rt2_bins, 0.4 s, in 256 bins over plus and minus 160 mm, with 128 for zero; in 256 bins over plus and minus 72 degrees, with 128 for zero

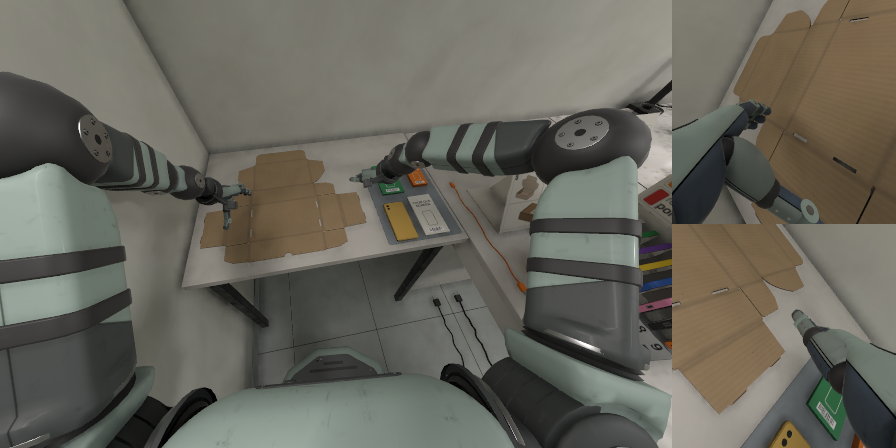R 589 -139 825, -17 9 -98, 95 29 -14, 23, tips 46 87 62, 22 118 85, 4 129 86, -15 122 82. L 557 243 827, -12 1 -99, -97 23 12, 81, tips 12 31 89, 18 -110 90, 3 -110 91, -11 -111 87. Base. Head -5 54. Camera 127 -7 1339, 58 -5 -81, -8 -100 0

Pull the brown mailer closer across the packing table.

0 140 152 84 115 132 132 179 128 128 128 128 128 128 128 128 128 128 128 128 142 185 104 130 134 150 0 128 128 128 128 128 128 128 128 128 128 128 128 128 128 128 128 128
